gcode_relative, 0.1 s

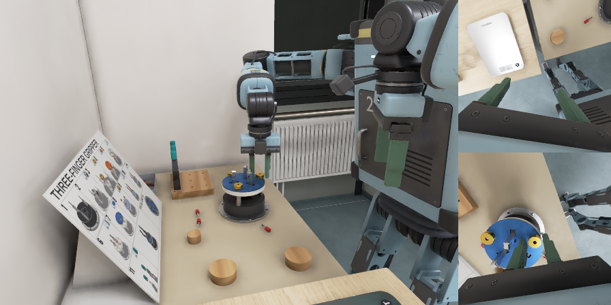R 347 -210 115, 0 -1 -100, -95 32 0, 31. L 291 194 282, 0 0 -100, -57 -82 0, 94. Base. Camera 663 553 473, -26 -91 -33, -96 29 -4

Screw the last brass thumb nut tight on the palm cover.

T1 G91 G1 X-0.5 Y-0.4 Z0.3 A0.0 B0.1 C12.5 S31.4
